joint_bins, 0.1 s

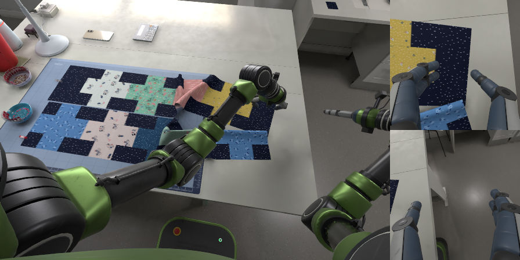R joints 39 21 102 55 -107 67, 597 -470 118, 61 -8 -79, -10 -100 2, 126, tips 0 -75 146, 12 74 147, -12 74 147. L joints -32 35 75 34 -75 104, 637 -191 68, 35 -13 -93, -22 -97 5, 60, tips 0 39 146, 12 -38 147, -12 -38 147. Torso joints 655. Camera 100 9 729, 49 9 -87, 18 -98 0

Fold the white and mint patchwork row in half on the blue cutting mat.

128 128 128 128 128 128 255 128 128 128 128 128 128 128 128 128 129 135 114 130 126 129 121 128 128 128 128 128 128 128 128 128 128
